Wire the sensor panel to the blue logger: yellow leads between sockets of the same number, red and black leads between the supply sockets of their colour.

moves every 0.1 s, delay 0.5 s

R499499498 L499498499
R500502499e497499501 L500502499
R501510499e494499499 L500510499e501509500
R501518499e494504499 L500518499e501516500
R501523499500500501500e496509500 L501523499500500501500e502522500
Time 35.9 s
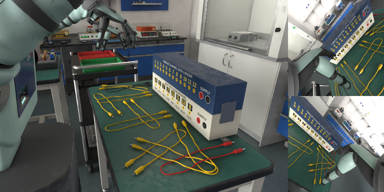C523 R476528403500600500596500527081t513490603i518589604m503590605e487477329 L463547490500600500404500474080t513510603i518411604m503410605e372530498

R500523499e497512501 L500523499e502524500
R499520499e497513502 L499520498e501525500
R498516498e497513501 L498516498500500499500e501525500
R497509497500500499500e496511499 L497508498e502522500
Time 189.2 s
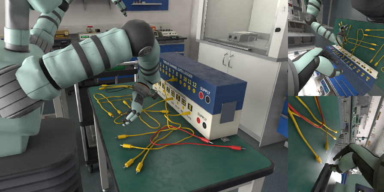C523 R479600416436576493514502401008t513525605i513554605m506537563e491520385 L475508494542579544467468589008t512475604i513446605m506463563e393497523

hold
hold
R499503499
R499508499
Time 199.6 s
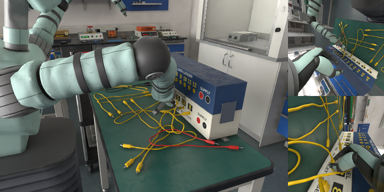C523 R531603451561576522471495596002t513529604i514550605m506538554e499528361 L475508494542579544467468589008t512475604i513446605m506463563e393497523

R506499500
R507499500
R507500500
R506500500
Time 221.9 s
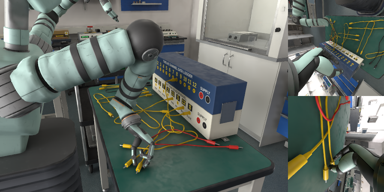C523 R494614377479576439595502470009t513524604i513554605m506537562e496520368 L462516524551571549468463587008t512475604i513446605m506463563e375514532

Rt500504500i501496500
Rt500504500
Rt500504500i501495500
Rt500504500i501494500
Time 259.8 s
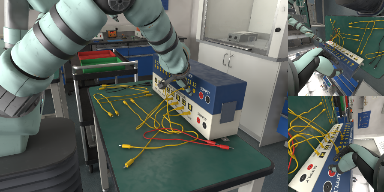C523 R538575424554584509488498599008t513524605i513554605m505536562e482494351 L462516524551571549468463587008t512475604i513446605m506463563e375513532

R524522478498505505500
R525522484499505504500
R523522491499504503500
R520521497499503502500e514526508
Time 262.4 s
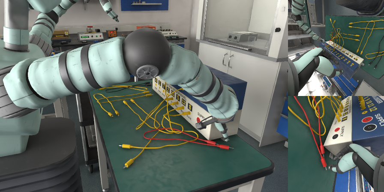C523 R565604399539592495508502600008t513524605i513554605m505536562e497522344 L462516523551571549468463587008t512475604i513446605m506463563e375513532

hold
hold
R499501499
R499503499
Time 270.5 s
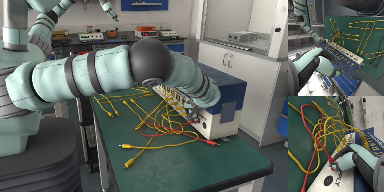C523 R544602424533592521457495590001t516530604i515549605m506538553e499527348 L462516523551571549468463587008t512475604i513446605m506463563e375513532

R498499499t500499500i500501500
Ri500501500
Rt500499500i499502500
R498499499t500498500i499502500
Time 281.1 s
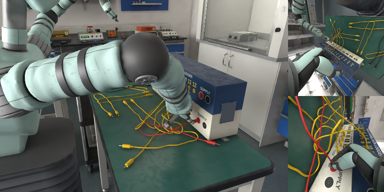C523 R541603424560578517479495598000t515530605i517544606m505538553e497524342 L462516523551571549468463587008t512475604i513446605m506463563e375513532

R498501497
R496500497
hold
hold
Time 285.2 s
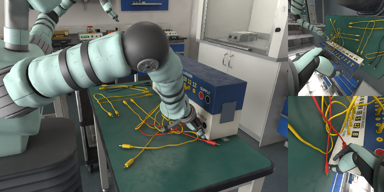C523 R549609409562576483518507598009t513524605i513554606m505537562e497520346 L462516523551571549468463587008t512475604i513446605m506463563e375514532

R499504499
R499507499e504514497
R499508499
R499507498
R498504497
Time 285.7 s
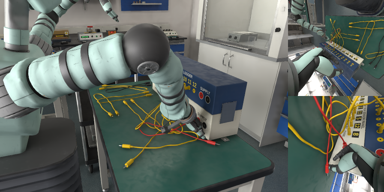C523 R549609409563576483518507598009t513524605i513554606m505537562e497520346 L462516523551571549468463587008t512475604i513446605m506463563e375514532

R496501494
R493500491
R492499488
R491499487
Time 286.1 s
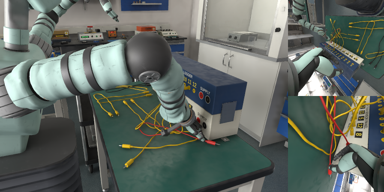C523 R549612409562576483518507598009t513524605i513554606m505537562e498524345 L462516523551571549468463587008t512475604i513446605m506463563e375513532

R491499487
R492498488
R493497490i500500499
R495494492
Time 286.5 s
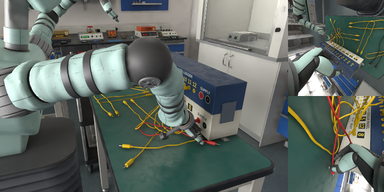C523 R547614407563576483518507598009t513524605i513554606m505537562e498526342 L462516524551571549468463587008t512475604i513446605m506463563e375513532

R498490496500502500500
R501487499501504500500
R504486499501508500500e499499499
R506486498502512499500e500500501
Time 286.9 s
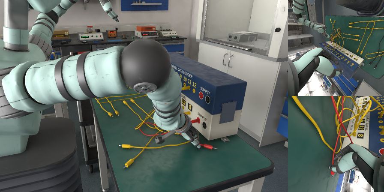C523 R544614402563576483518507598009t513524605i513554606m505537562e497526336 L462516523551571549468463587008t512475604i513446605m506463563e375513532

R506488497502515499500
R506488497502515499500
R505491497502512499500
R504493498501508499500
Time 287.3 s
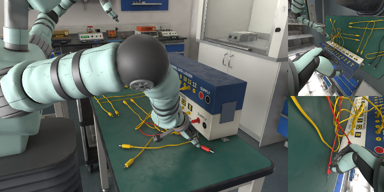C523 R543610400562576482520506598009t513524605i513554605m505537562e495523334 L462516523551571549468463587008t512475604i513446605m506463563e375513532

R502496498501504499500
hold
R499499499500501500500
hold
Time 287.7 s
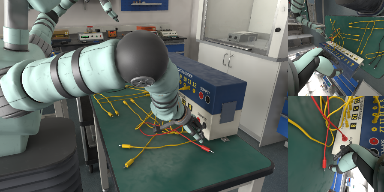C523 R546605399558576472540503592009t513524605i513554605m505537562e495522336 L462516523551571549468463587008t512475604i513446605m506463563e375513532

hold
R499499500500502500500
R499501500500505500500
R500502500500510500500
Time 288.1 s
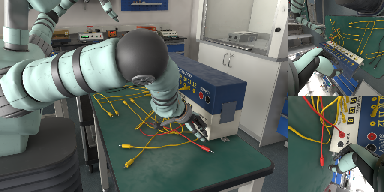C523 R547604398557576469547502588009t513524605i513554605m505537562e495522336 L462516523551571549468463587008t512475604i513446605m506463563e375513532

R501503501500513500500
R500505502500514500500
R500506501500513500500
R500509500500509500500e504507517
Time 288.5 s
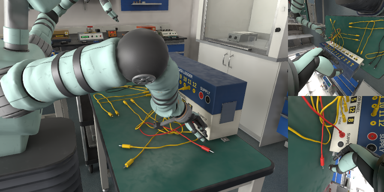C523 R547604398556576467549502587009t513524605i513554605m505537562e495522337 L462516523551571549468463587008t512475604i513446605m506463563e375513532

R500513499500506500500e504509514
R500513499e504512510
R499511499e503510506
R499507499
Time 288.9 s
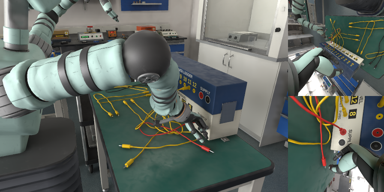C523 R547606399549577458564502577009t513524605i513554605m505537562e497523343 L462516523551571549468463587008t512475604i513446605m506463563e375513532

R499504499
hold
Rt500501500
R499500499500500500500t501506499i501497500m500500499
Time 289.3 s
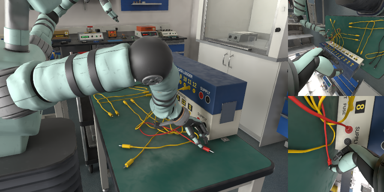C523 R547612399544576453571502570009t513524605i513554605m505537562e499527349 L462516524551571549468463587008t512475604i513446605m506463563e375514532

Rt501510497i501493498m500500497
Rt501513496i502489497
Rt501513496i502487496m500500497
Ri502487496m500500497
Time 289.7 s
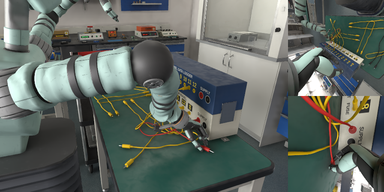C523 R547614399544576453571502570009t512524604i513554605m505537562e499528349 L462516523551571549468463587008t512475604i513446605m506463563e375514532

hold
Rt501512496i502486495m500500497
hold
Rm500500497
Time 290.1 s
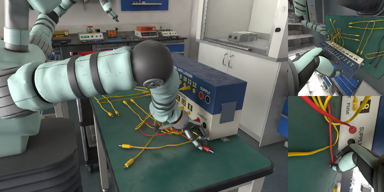C523 R547614399544576453571502570002t513530603i513552604m505537560e500528349 L462516524551571549468463587008t512475604i513446605m506463563e375514532

hold
R499497499
R499492499m500501498
R500484499t501510496i502489496
R499478499t501505498i501494498
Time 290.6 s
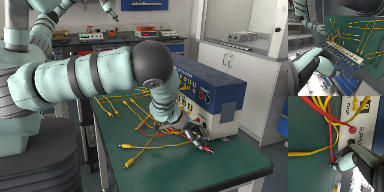C523 R547614399544576453571502570000t513531603i513551605m506537556e500528349 L462516524551571549468463587008t512475604i513446605m506463563e375514532

R496476499500497500500t501504499i501495499
R494476501501494499500
R491477502501490499500
R489479502501487500500m500500501e493487486
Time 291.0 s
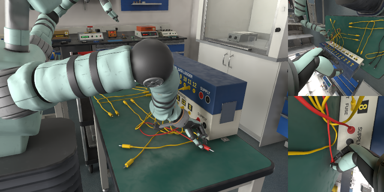C523 R547612399544576453571502570001t513531603i513551604m506538553e499527349 L462516523551571549468463587008t512475604i513446605m506463563e375514532

R487480503501485500500
R485481504501483499500
R485482505501483499500t500506498
R487482505502483500500t500507498i501493498
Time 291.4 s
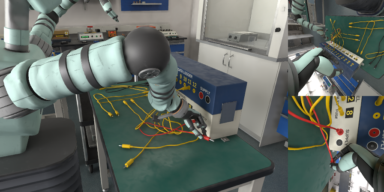C523 R546602400548576457566501575002t513530604i513551605m506538553e497522345 L462516523551571549468463587008t512475604i513446605m506463563e375514532

R489483505502483500500t500506498i500494498m500500499
R490483506501483500500t501507498i501492498
R490483507501483500500t501505498i501494498
R490483508501483500500
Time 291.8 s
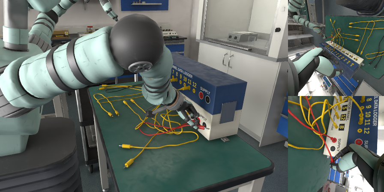C523 R540594402558576470546499589002t513530604i513551605m506538553e493516337 L462516523551571549468463587008t512475604i513446605m506463563e375513532

R491483508501483500500
R492483508502483500500t500506499m500500501
R493484508501483501500
R494485509501484500500
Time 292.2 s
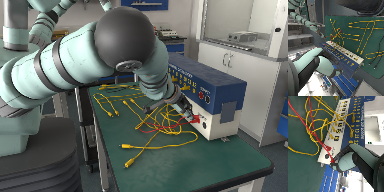C523 R536587406563576488522498598002t513530604i513551605m506538553e489513329 L462516523551571549468463587008t512475604i513446605m506463563e375513532

R497489511501485500500
R501493513501487500500
R504497515500489500500
R506500514500492500500
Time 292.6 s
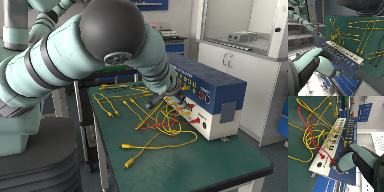C523 R532580411564576506496496600002t514530604i513551605m506538553e486510325 L462516523551571549468463587008t512475604i513446605m506463563e375513532

R506501511500494500500
R503500506500496500500
R501499502
hold
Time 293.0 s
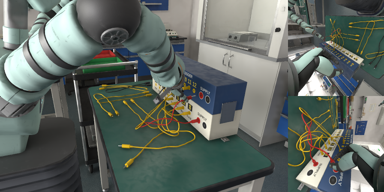C523 R532576417562576520474495596002t513530604i513551605m506538553e484504329 L462516523551571549468463587008t512475604i513446605m506463563e375513532

hold
hold
R501498500499500503500
R503498500498499507500
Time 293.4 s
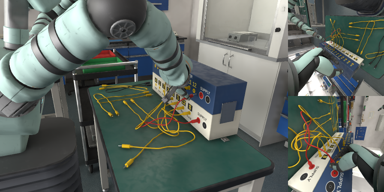C523 R534577421560576525466495594002t513530604i513551605m506538553e486502337 L462516524551571549468463587008t512475604i513446605m506463563e375513532

R505497501497499510500e496487530
R507496502495499512500e500495526
R508496502495500512500e503502519
R507498500496500509500e505505514
R506499500498500505500e505506508
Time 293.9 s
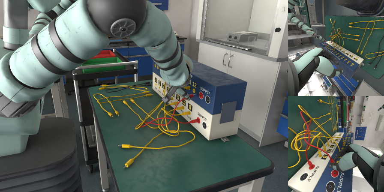C523 R535577421558577525466495594002t513530604i513551605m506538553e486501339 L462516523551571549468463587008t512475604i513446605m506463563e375513532

R505498501
R503498500
R502498500
hold
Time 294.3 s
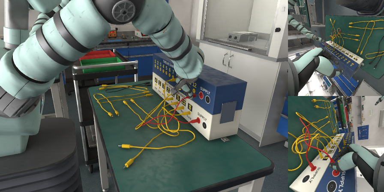C523 R538576422544588521466495594002t513530604i513551605m506538553e485498349 L462516524551571549468463587008t512475604i513446605m506463563e375514532

hold
R501499500e504506499
R503499500e505507498
R504499499t500507498e505507500
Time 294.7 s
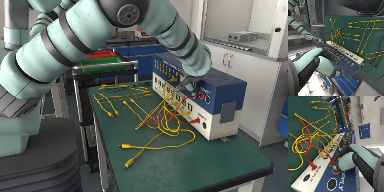C523 R540577423540590519466495594002t513530604i513551605m506538553e487500351 L462516523551571549468463587008t512475604i513446605m506463563e375514532

R505498500t500509497i501493498e504506501
R505500501t499510496i501491497m500500499e505508501
R506499501t499511496i501489497
R504500500t499500500i500499500
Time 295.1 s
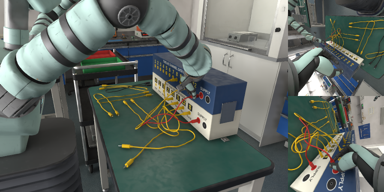C523 R540576423540590519466495594002t514530604i513551605m506538553e487501350 L462516523551571549468463587008t512475604i513446605m506463563e375514532

R503500500m500500501
Rm500499502
Rm500499503
Rm500499503
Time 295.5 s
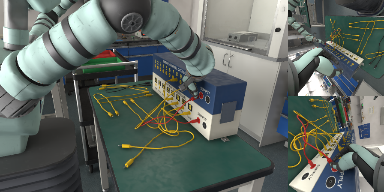C523 R542577424540590519466495594000t514535603i514546603m506538553e489503350 L462516523551571549468463587008t512475604i513446605m506463563e375514532

Rt499501500
hold
R497500498t500497501i500501501m500500502e502503497
R495500498t499491501i499506501e502504493
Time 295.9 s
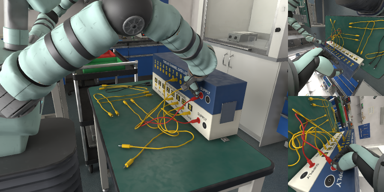C523 R544576424540590519466495594000t514535602i514546604m506537553e489504351 L462516523551571549468463587008t512475604i513446605m506463563e375514532

R496500498t499488502i499509501m500498504e502503498
Rt500489502i499509501m500499503
Rt500493501m500500503
R498498499500500499500t500497500i500502500
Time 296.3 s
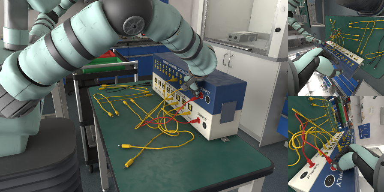C523 R544576424540590519466495594000t514536603i514546604m506536556e489504351 L462516523551571549468463587008t512475604i513446605m506463563e375514532

R496498498501502496500
R494499498503504493500m499501501
R493500498504506489500
R492500497504507487500
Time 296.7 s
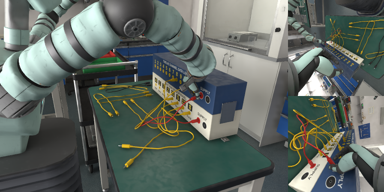C523 R543577424540590519466495594009t513524605i513555605m506535560e489504349 L462516523551571549468463587008t512475604i513446605m506463563e375514532

R492500497504506489500
R493499498503505491500
R496499498502503495500
hold
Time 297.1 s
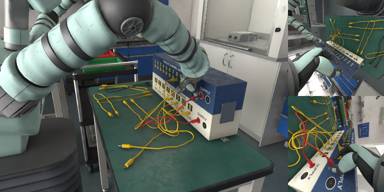C523 R541577424548586519470495595011t513522604i513556605m505536562e488503346 L462516524551571549468463587008t512475604i513446605m506463563e375514532

hold
hold
hold
R499499499
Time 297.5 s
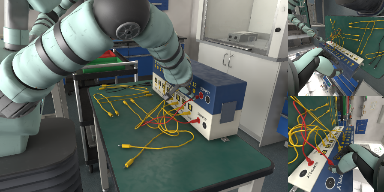C523 R539577423562576518477495597012t513522604i513556605m505536562e487504340 L462516523551571549468463587008t512475604i513446605m506463563e375514532

R500500499
hold
R499499499
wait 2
R498500498501500497500
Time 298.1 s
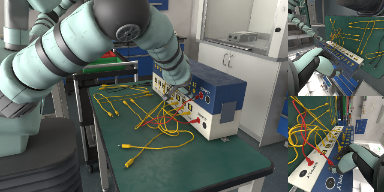C523 R539577423562576519478494597012t513522604i513556605m505536562e487504339 L462516523551571549468463587008t512475604i513446605m506463563e375514532

R497502498502500493500
R496504498504500490500
R496505497505500488500
R496504497504500489500
R497502498503500492500
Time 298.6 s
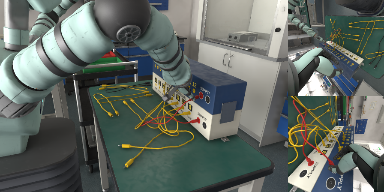C523 R539577423563576519478494597012t513522604i513556605m505536562e488504339 L462516523551571549468463587008t512475604i513446605m506463563e375514532

R498500499
hold
hold
Rt500505500i500496500
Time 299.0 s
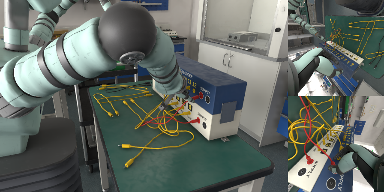C523 R538580423574564522477493597012t513522604i513556605m505536562e490512333 L462516523551571549468463587008t512475604i513446605m506463563e375514532

hold
Ri500496500
Rt500504500i500496500
Rt500504500i500496500
Rt500504500i500496500
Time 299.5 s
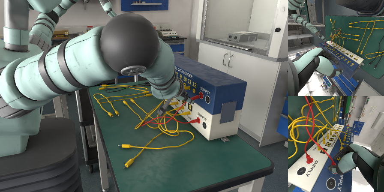C523 R538580422577560523476493597012t513522604i513556605m505536562e491516330 L462516523551571549468463587008t512475604i513446605m506463563e375514532

Rt500504500i500496500
Rt500504500i501496500
Rt500499500i501495500
Rt500499500i501494500
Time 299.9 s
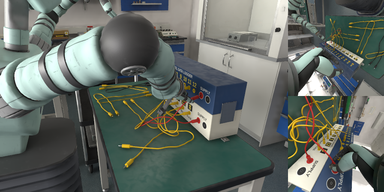C523 R538580422577560523476493597004t513527604i513552605m505537562e491516330 L462516523551571549468463587008t512475604i513446605m506463563e375514532

Rt500505498i500496498
Rt500509498i500496498m500500498
Rt501509498m501500497
Ri501494498
